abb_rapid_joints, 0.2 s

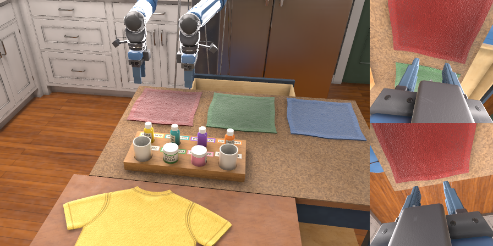R joints -4 39 52 0 -91 -86, 656 -174 927, 0 0 -100, 100 1 0, 50. L joints -18 48 35 0 -83 -71, 657 26 927, 1 0 -100, -100 -1 -1, 51. Torso joints 774. Base. Camera 1826 209 1541, -81 -14 -57, -17 99 -1
T_ROB_R: MoveAbsJ [-4.2,39.3,52.0,-0.2,-91.1,-86.4], vmax, fine, tool0;
T_ROB_R: g_MoveTo 50.0;
T_ROB_L: MoveAbsJ [-18.3,48.2,35.3,-0.3,-83.2,-71.0], vmax, fine, tool0;
T_ROB_L: g_MoveTo 50.8;
Set_torso [773.7];
Set_base [0.0,0.0,0.0];

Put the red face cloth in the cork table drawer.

T_ROB_R: MoveAbsJ [-4.2,39.4,52.0,-0.2,-91.2,-86.4], vmax, fine, tool0;
T_ROB_L: MoveAbsJ [-18.3,48.1,35.6,-0.3,-83.5,-71.0], vmax, fine, tool0;
Set_torso [768.2];
